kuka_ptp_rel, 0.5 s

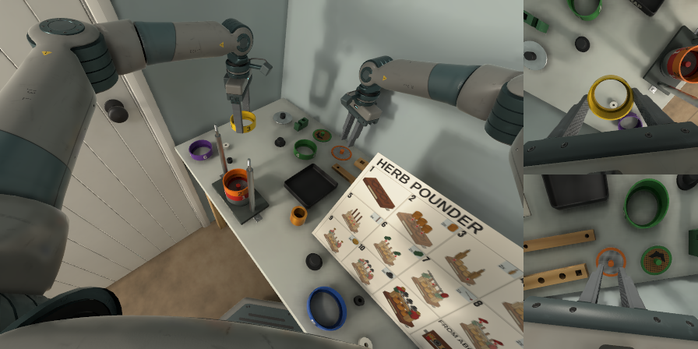R joints 92 24 -110 61 -79 74 -82, 762 -226 72, -1 0 -100, 89 46 -1, 31. L joints 96 25 -102 75 -82 82 -44, 721 161 152, 0 0 -100, -100 5 0, 89. Torso joints 706. Base. Head 8 52. Camera 131 10 624, 61 9 -79, 14 -99 0

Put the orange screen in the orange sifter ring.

R: PTP_REL {A1 -3.68, A2 -1.10, A3 -0.18, A4 -2.63, A5 -1.28, A6 -2.73, A7 -0.95}
L: PTP_REL {A1 0.03, A2 0.06, A3 0.00, A4 0.15, A5 -0.02, A6 -0.02, A7 0.09}
L: GRIP(83.8)
